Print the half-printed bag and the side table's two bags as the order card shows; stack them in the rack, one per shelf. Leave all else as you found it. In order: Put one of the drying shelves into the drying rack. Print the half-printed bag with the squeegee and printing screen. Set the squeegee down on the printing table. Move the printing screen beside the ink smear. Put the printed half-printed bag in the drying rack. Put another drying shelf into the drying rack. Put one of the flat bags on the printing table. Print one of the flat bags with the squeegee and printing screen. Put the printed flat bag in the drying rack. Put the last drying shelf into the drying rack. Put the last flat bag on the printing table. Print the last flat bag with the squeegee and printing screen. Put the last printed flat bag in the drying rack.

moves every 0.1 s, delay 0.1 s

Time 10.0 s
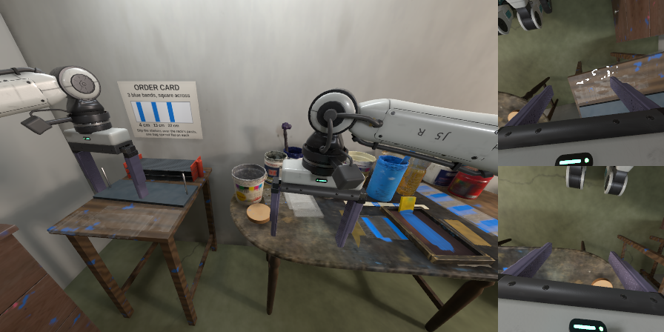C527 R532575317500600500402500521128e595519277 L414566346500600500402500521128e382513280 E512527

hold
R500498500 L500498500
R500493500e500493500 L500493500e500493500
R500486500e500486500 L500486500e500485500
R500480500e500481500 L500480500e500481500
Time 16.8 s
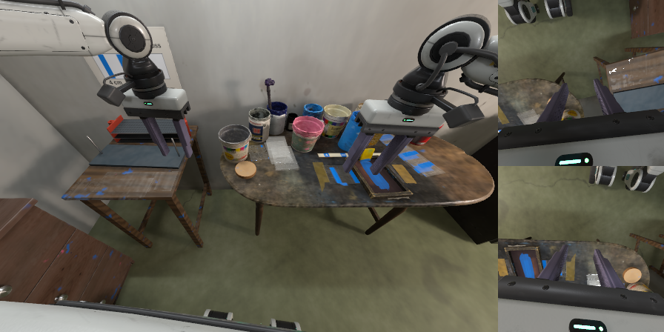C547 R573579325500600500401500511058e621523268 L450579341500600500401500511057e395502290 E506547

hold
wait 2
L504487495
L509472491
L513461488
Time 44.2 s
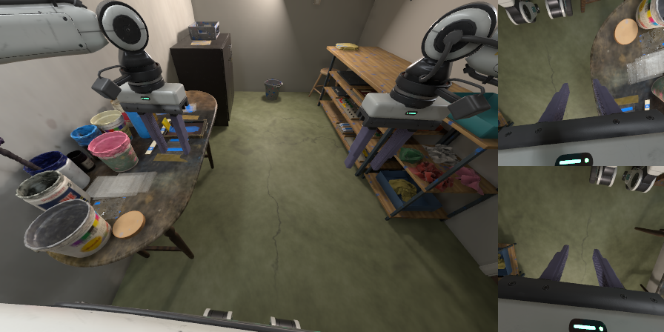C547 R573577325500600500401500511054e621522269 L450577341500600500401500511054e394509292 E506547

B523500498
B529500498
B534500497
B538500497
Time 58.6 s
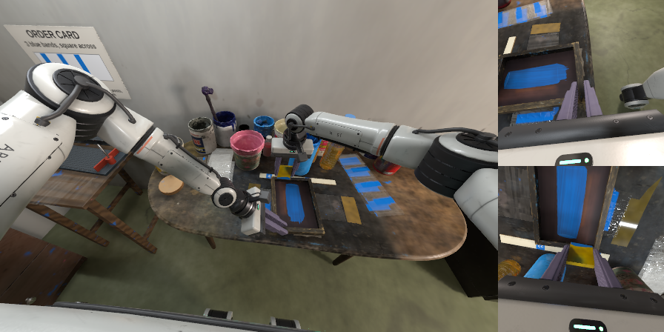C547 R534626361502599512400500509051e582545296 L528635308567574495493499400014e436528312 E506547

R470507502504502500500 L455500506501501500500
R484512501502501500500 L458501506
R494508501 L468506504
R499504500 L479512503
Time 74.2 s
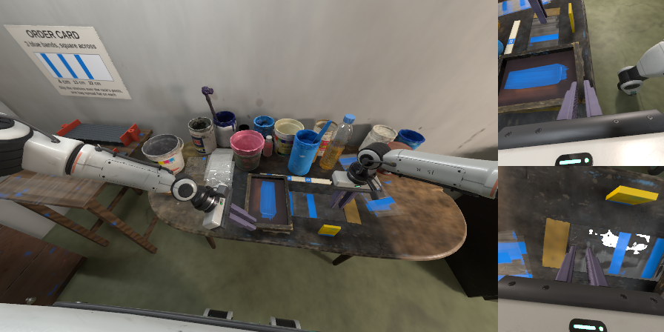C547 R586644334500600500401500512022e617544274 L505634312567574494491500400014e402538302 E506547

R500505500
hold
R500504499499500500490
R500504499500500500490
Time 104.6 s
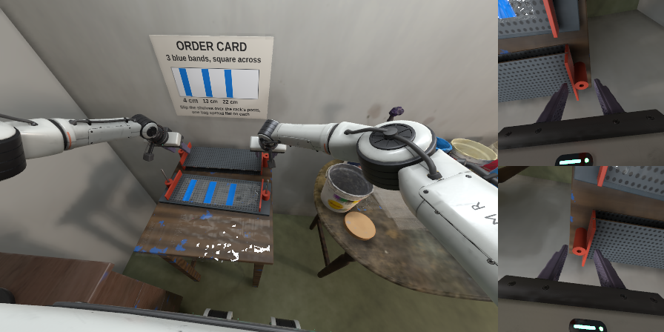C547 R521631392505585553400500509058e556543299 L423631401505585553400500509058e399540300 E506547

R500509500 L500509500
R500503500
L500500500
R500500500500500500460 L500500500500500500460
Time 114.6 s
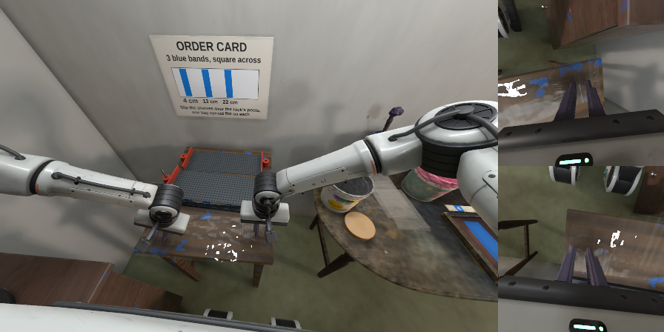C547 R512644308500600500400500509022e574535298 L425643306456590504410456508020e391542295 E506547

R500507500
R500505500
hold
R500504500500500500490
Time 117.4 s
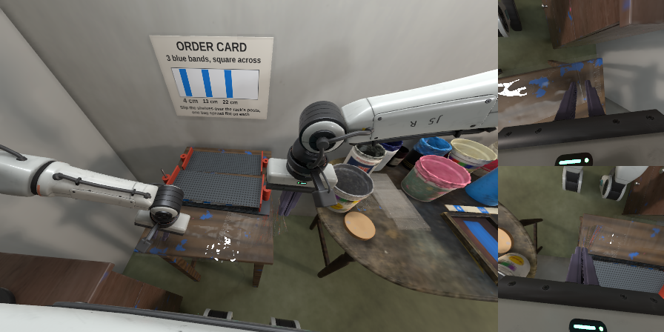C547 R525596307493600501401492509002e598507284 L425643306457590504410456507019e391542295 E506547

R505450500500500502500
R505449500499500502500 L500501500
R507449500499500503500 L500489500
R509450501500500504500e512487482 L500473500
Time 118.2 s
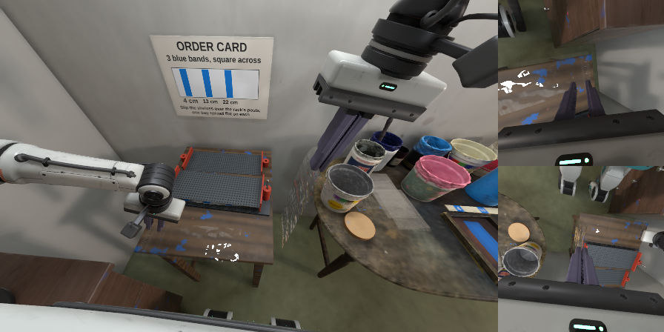C547 R535555308481598502402481509002e610498269 L427626309460592503409460508020e388534292 E506547

R541474512501500508500e524513478 L520458526499501490500
R542477513501501508500e521513480 L520459527499500490504
R541479513500501507500e516511483 L520460527499500490500
R538481512500501507500 L521459527499501490503
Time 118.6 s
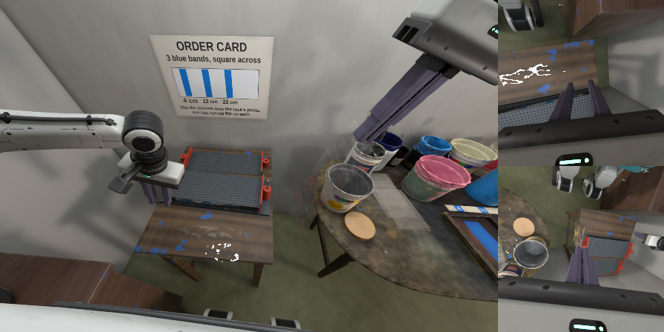C547 R554544313468595503406468509002e621503258 L436607321475597502404475509032e386526289 E506547

R529485509501501505500 L520459527499501490500
R519490506501500503500 L520459527499500490504
R509495503500500501500 L519461527500500491500
L518464525500500491500
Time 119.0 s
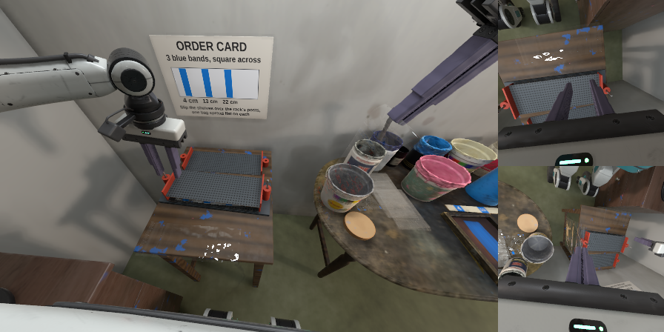C547 R565537316461592504408461509002e625507254 L446586334492600501401492510039e389519291 E506547

R500501500 L514471519500500493500
L509480512500500495500
L505491506
L501498502
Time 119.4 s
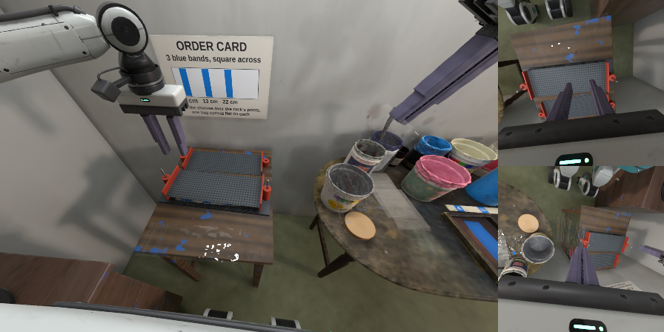C547 R565537316462592504408461510002e625506254 L451577340500600500401500510039e392517293 E506547

hold
L499501500500500500500
hold
L500500500
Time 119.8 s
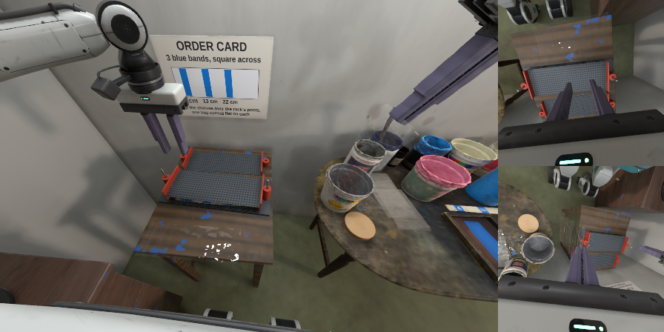C547 R565537316462592504408461510002e625507254 L451577340500600500401500511039e392517293 E506547

hold
hold
hold
B500500497
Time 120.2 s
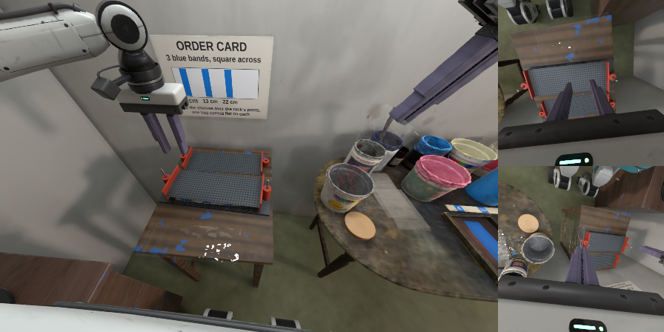C547 R565537316462592504408461510002e625507254 L451577340500600500401500510039e392517293 E506547

B500500492
B500500485
B500500479
L501500500 B500500473
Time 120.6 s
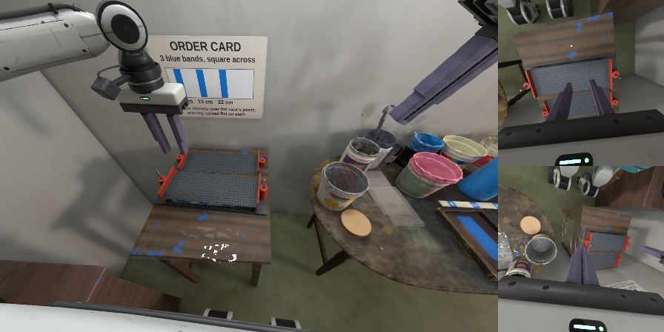C547 R565537316462592504408462510002e624506255 L451577340500600500401500510039e392517292 E506547

B500500467
R501500500 B500500461
B500500456
B500500451
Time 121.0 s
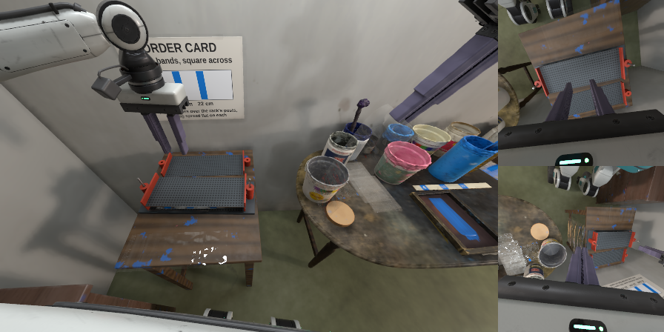C547 R565537316462592504408461510002e624507256 L451577340500600500401500510039e391517292 E506547

L501500501 B500500445
Le501496500 B500500441
L501500500500501500500 B500500437
R500500499 B500500433
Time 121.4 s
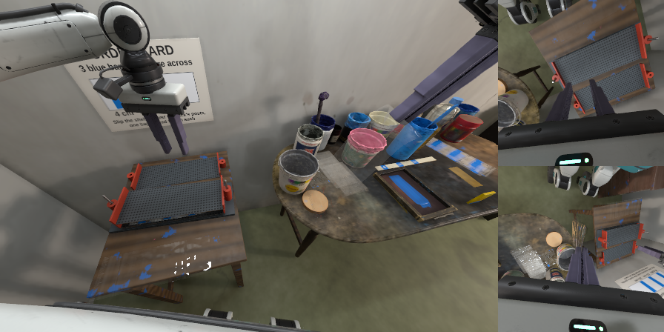C547 R565538316462592504408461510002e625507254 L451577340500600500401500511039e393516293 E506547

B500500429
B500500426
R501500500 B500500423
R501500500500501500500 B500500421
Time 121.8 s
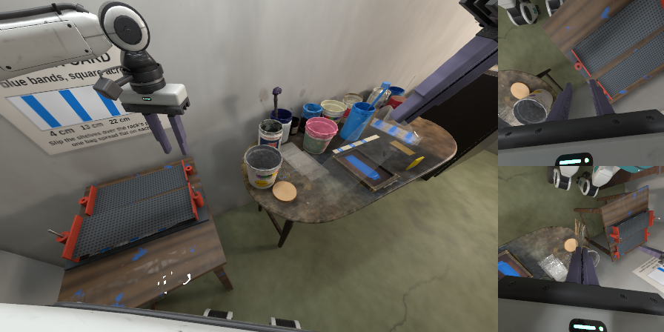C547 R565538316462592504408461510002e624507258 L451577340500600500401500511039e390516290 E506547

B500500420
R500500499500500500500 B500500419
L500500500 B500500417
B500500417
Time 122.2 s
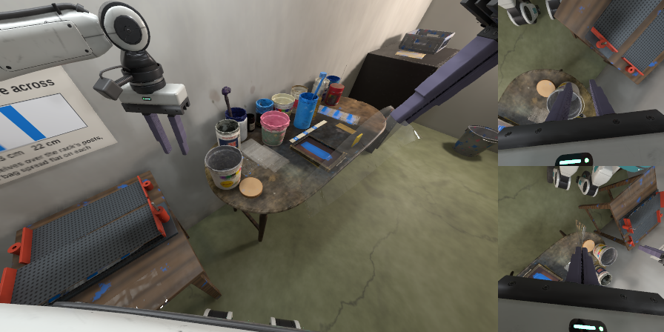C547 R566538316461592505408461510002e624507258 L451577340500600500401500511039e390516290 E506547

R500500500 B500500417
B500500418
B500500419
B500500421
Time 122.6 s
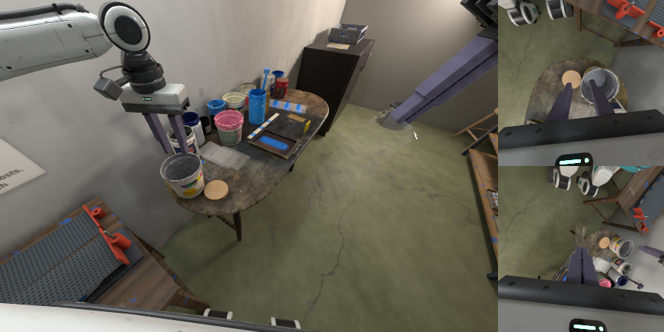C547 R566538316461592505408461510002e625507254 L451577340500600500401500511039e393516294 E506547

B500500423
B500500425
B500500428
B500500431
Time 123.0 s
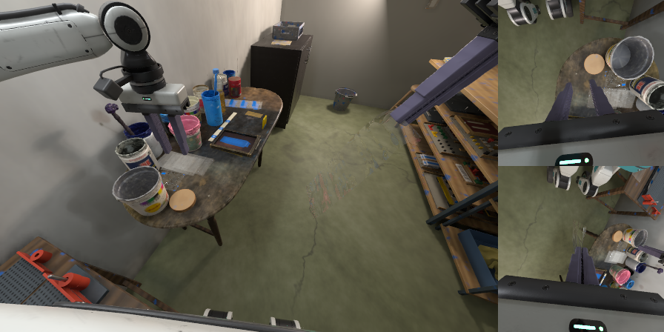C547 R566538316461592505408461510002e624507257 L451577340500600500401500511039e391516291 E506547

R499500500 B500500435
B500500440
B500500445
L499500500 B500500449
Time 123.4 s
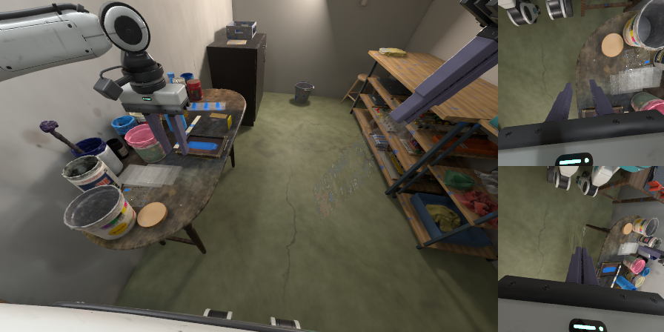C547 R565538316461592505408461510002e624507256 L451577340500600500401500511039e391516291 E506547

B500500454
B500500459
B500500465
R499500501 B500500471
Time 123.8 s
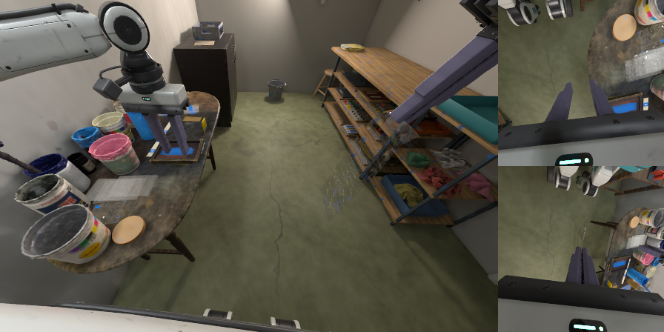C547 R565538316461592505408461510002e625507254 L451577340500600500401500511039e393516293 E506547

B500500477
L499500500 B500500483
L499500499500499500500 B500500490
B500500496
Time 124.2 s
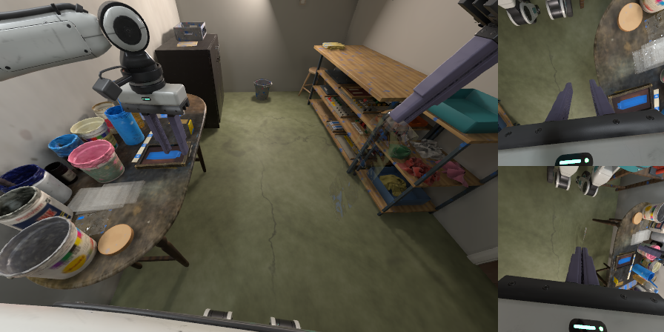C547 R565538316461592504408461510002e625507255 L451577340500600500401500511039e392516293 E506547

L499500500
hold
hold
hold
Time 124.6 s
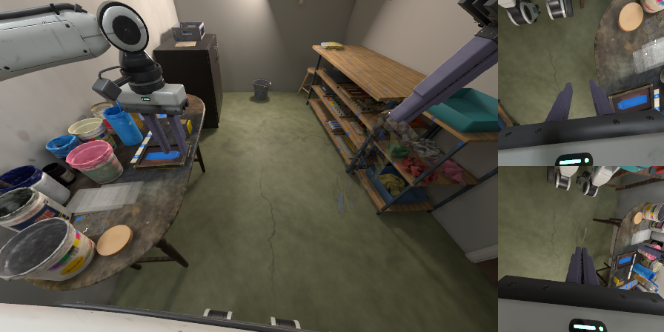C547 R565538316461592504408461510002e625507254 L451577340500600500401500510039e392516293 E506547

hold
B501500500
B505500500
B511500500
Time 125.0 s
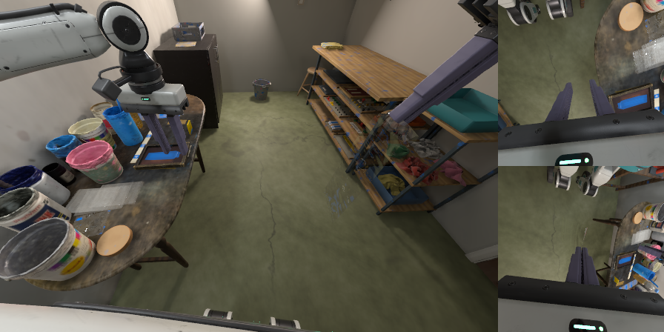C547 R565538317461592504408461510002e625507254 L451577340500600500401500510039e392516293 E506547

B518500500
B524500499
B529500499
B535500499
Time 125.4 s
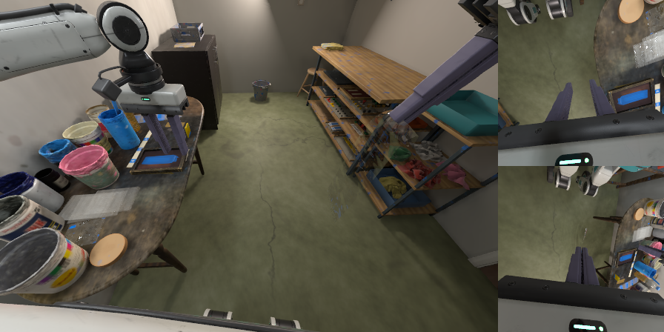C547 R565538316462592505408461510002e625507253 L451577340500600500401500510039e392516292 E506547

B540500499
B545500499
B549500499
B554500499
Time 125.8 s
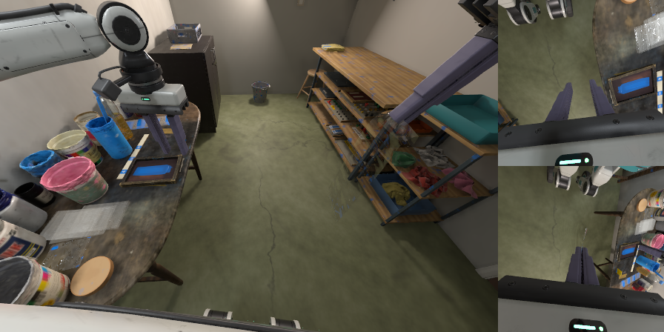C547 R565538316461592505408461510002e625507251 L451577340500600500401500510039e392516291 E506547

B558500499
B561500499
B564500499
B567500499
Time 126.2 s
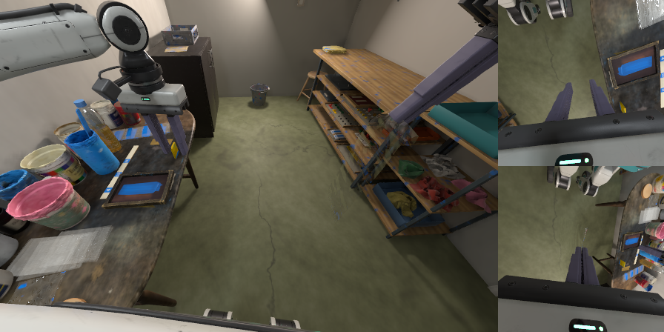C547 R565538316462592504408461510002e625507251 L451577340500600500401500510039e392516290 E506547

B569500499
B570500499
B571500498
B571500498
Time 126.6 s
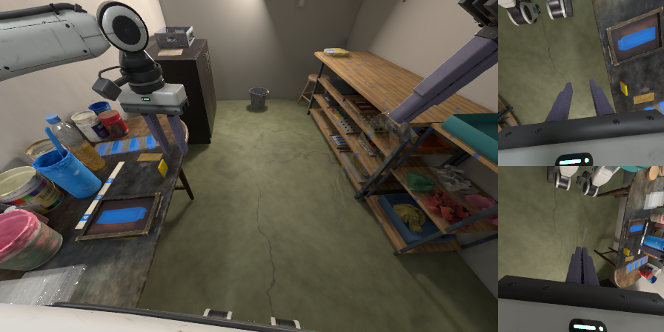C547 R565538316462592504408461510002e624507250 L451577340500600500401500510039e392516289 E506547

B571500499
B571500499
B570500498
B568499498
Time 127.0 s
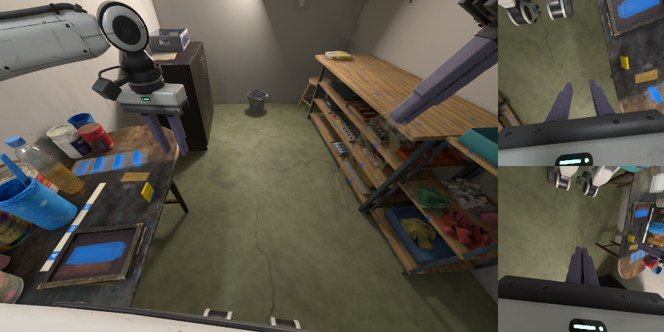C547 R565538316462592504408461510002e625507250 L451577340500600500401500510039e392516289 E506547

B565499499
B562500499
B560501499
B557500499
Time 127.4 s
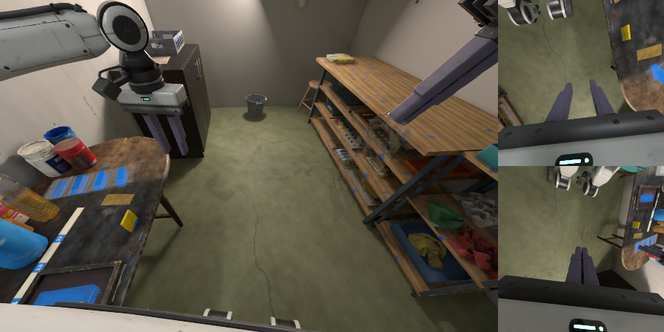C547 R565538316461592504408461510002e625507251 L451577340500600500401500510039e392516290 E506547

B552500499
B547500499
B543500499
B538500499
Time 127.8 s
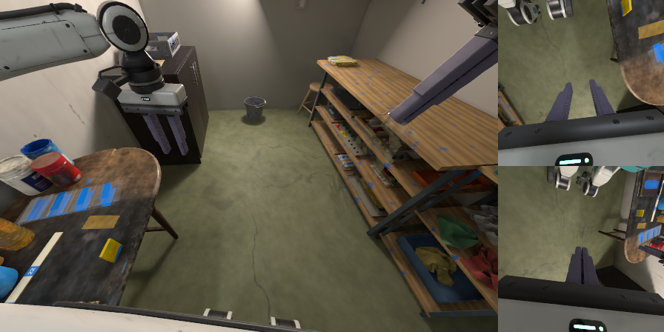C547 R565538316461592504408461510002e625507252 L451577340500600500401500510039e392516291 E506547

B533500499
B527500500
B521500500
B515500500
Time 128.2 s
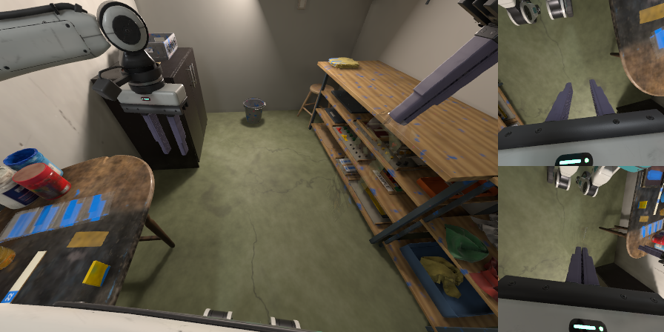C547 R565538316461592504408461510002e625507253 L451577340500600500401500510039e392516292 E506547

B509500500
hold
B500500503
B499500509
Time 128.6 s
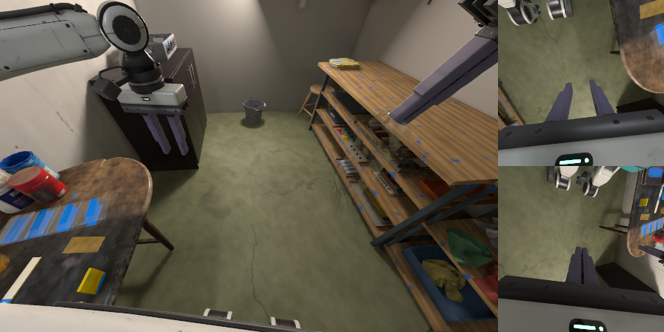C547 R565538316461592504408461510002e625507254 L451577340500600500401500510039e392516293 E506547

B500500516
B501500522
L499500500 B501500528
B500500534
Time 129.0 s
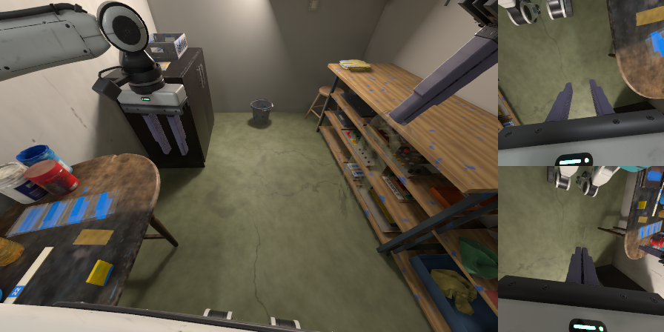C547 R565538316461592504408461510002e625507253 L451577340500600500401500510039e393516294 E506547

R499500500 B500500540
B500500545
B500500550
B500500555
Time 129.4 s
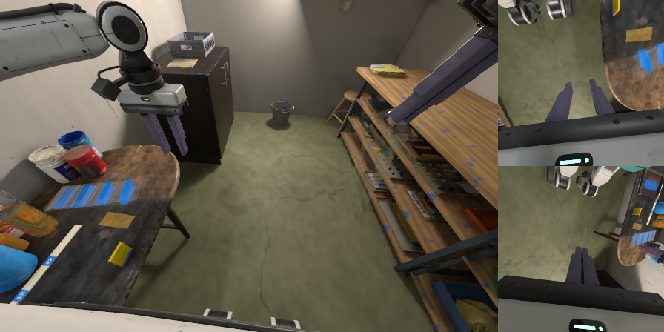C547 R565538317461592504408461510002e626507252 L450577340500600500401500510039e394516295 E506547

L499500499 B500500560
B500500564
R499500501 B500500567
B500500571
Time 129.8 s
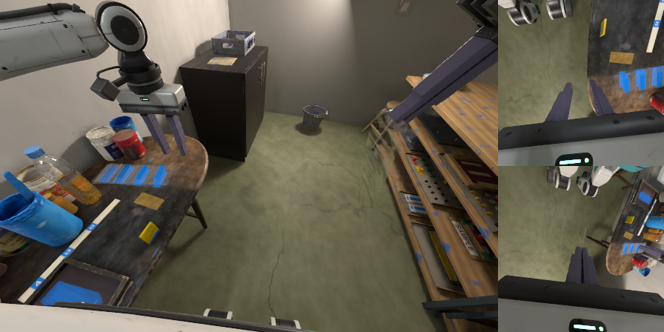C547 R565538317461592504408461510002e626507251 L450577340500600500401500510039e394517296 E506547

B500500574
B500500577
B500500579
B500500580
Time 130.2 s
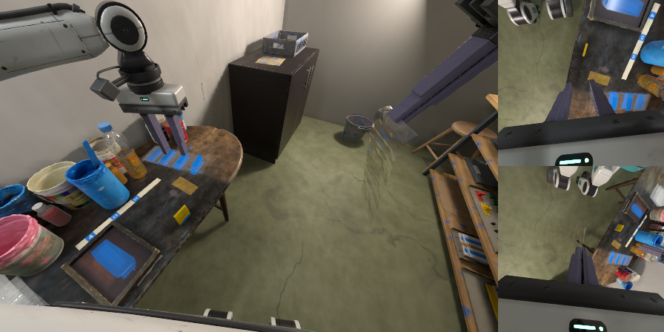C547 R565538317462592504408461510002e626507251 L450577340500600500401500510039e394517296 E506547

B500500581
B500500583
L499500500 B500500583
B500500583
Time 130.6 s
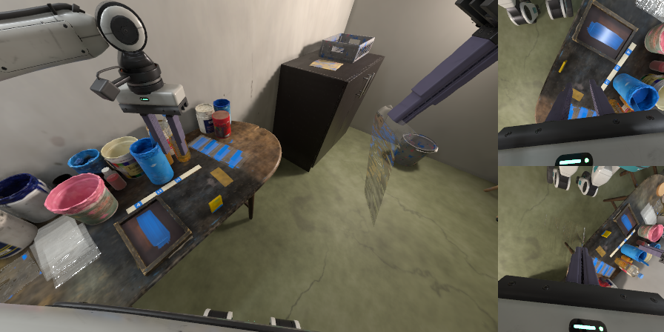C547 R565538317461592504408461510002e626507250 L450577340500600500401500510039e394517296 E506547

B500500582
B500500581
B500500579
B500500578
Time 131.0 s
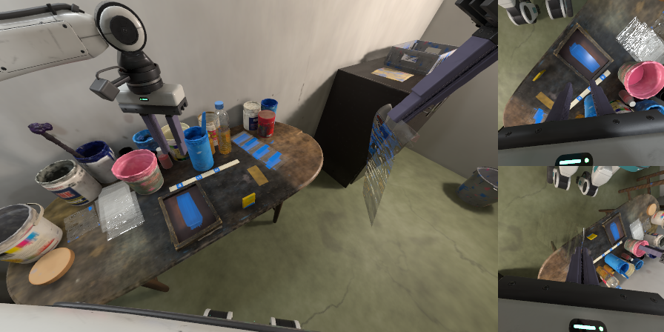C547 R565538317462592504408461510002e626507251 L450577340500600500401500510039e394517296 E506547

B500500575
B500500572
L501500500 B500500569
B500500565
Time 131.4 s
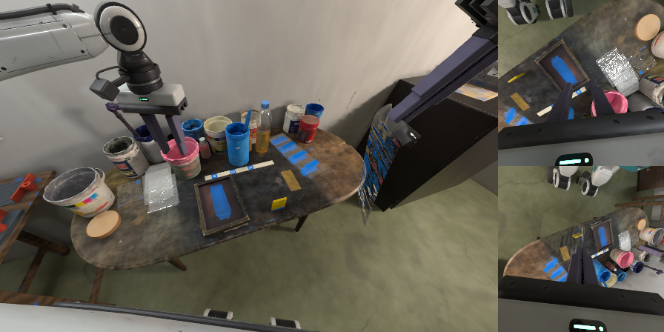C547 R565538317462592504408461510002e626507251 L450577340500600500401500510039e394517296 E506547

B500500561
B500500556
B500500551
B500500547
